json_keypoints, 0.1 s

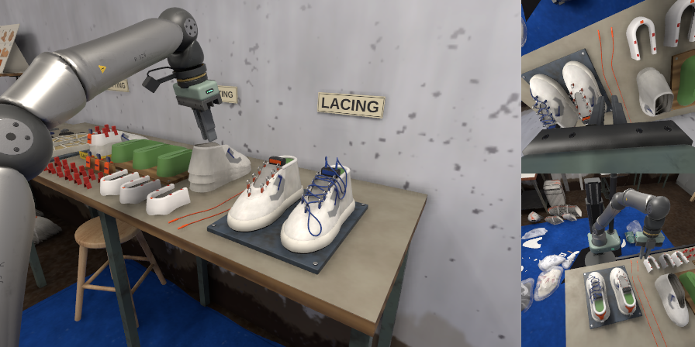R 583 140 200, 24 -6 -97, 25 97 0, 12. Base. Camera 69 -349 374, 77 52 -36, 56 -83 0
{"arm": {"points": [554.7, 147.4, 316.7, 579.1, 124.0, 200.4, 587.3, 155.3, 200.4]}, "base": [0.0, 0.0, 0.000]}

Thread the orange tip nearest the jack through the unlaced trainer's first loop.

{"arm": {"points": [554.5, 147.5, 315.8, 579.0, 123.9, 199.6, 587.3, 155.2, 199.5]}}
